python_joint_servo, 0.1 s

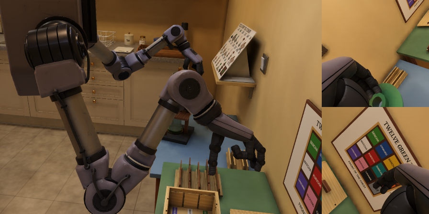R joints 12 16 139 -2 -109 -1, 431 -367 415, 7 -30 -95, 100 -4 8, 90, tips 15 -5 124, 25 99 125, 5 99 125, -11 40 66, -27 38 59. L joints 31 35 99 57 -96 -25, 559 389 391, 0 1 -100, -78 63 1, 26, tips 15 -26 124, 22 -68 125, 5 -67 126, -12 -42 56, -28 -40 51. Torso joints 630. Base. Camera 145 -849 792, 19 89 -40, 98 -19 5
right.servo_j([0.201, 0.275, 2.419, -0.029, -1.898, -0.018])
right.gripper.move(0.090)
right.move_thumb(0.015, -0.005, 0.124)
right.move_index(0.025, 0.099, 0.125)
right.move_middle(0.005, 0.099, 0.125)
right.move_ring(-0.011, 0.040, 0.066)
right.move_little(-0.027, 0.038, 0.059)
left.servo_j([0.547, 0.606, 1.734, 0.998, -1.680, -0.434])
left.gripper.move(0.026)
left.move_thumb(0.015, -0.026, 0.124)
left.move_index(0.022, -0.068, 0.125)
left.move_middle(0.005, -0.067, 0.126)
left.move_ring(-0.012, -0.042, 0.056)
left.move_little(-0.028, -0.040, 0.051)
torso.move(0.630)
base.move(0.000, 0.000, 0.000)

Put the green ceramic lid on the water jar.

right.servo_j([0.202, 0.274, 2.418, -0.032, -1.898, -0.021])
right.move_thumb(0.015, -0.005, 0.125)
left.servo_j([0.593, 0.732, 1.708, 1.132, -1.696, -0.436])
left.gripper.move(0.011)
left.move_thumb(0.016, -0.041, 0.120)
left.move_index(0.021, -0.061, 0.124)
left.move_middle(0.005, -0.060, 0.123)
left.move_little(-0.027, -0.039, 0.052)
